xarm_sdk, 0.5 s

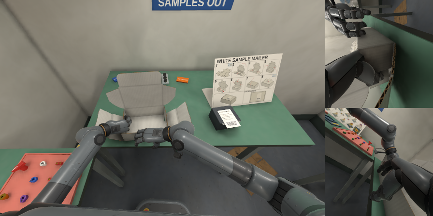R 399 98 48, 3 37 -93, 8 92 38, 67, tips 17 5 124, 27 89 125, 6 89 124, -16 90 121. L 530 231 42, 83 8 -55, -8 100 1, 0, tips 17 -37 123, 24 -51 125, 6 -51 125, -13 -50 121. Base. Head 3 50. Camera 137 4 649, 64 3 -77, 5 -100 0
right.set_servo_cartesian([399.1, 98.3, 48.2, 157.9, 0.0, 175.3])
right.set_gripper_position(595)
right.move_thumb(16.7, 5.1, 124.0)
right.move_index(27.4, 88.8, 124.8)
right.move_middle(5.6, 88.8, 124.5)
right.move_ring(-16.4, 89.9, 121.2)
left.set_servo_cartesian([530.4, 230.7, 41.6, 178.6, 56.3, -176.5])
left.set_gripper_position(0)
left.move_thumb(17.4, -37.0, 122.8)
left.move_index(23.8, -50.8, 125.1)
left.move_middle(5.6, -50.6, 124.9)
left.move_ring(-12.8, -49.8, 121.1)
base.move(0.0, 0.0, 0.0)
head.move(2.9, 49.9)

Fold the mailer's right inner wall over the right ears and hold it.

right.set_servo_cartesian([385.4, 4.7, 63.6, 155.5, 0.0, 171.7])
right.set_gripper_position(597)
right.move_thumb(16.8, 4.9, 123.9)
right.move_index(27.4, 88.6, 124.0)
right.move_middle(5.6, 89.0, 124.5)
right.move_ring(-16.5, 89.2, 121.1)
left.set_servo_cartesian([528.7, 232.1, 32.4, 177.1, 60.7, -177.9])
left.move_thumb(19.5, -61.0, 112.8)
left.move_index(22.8, -34.9, 117.7)
left.move_middle(5.6, -44.1, 121.3)
left.move_ring(-12.8, -46.3, 119.4)
base.move(0.1, 0.0, 0.0)
